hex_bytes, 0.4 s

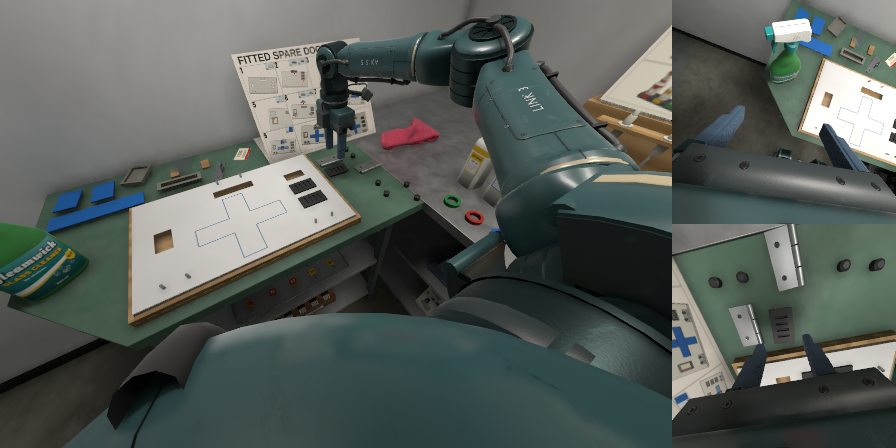R -2 345 574, 1 100 -1, 54 -1 -84, 51. L -448 107 80, -30 88 36, 78 1 63, 105. Base. Head -31 49. Camera 417, 0 76 65, 100 0 0

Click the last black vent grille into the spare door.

8397EE8D58067F88EC89B8008008008008008000C0800800800800800
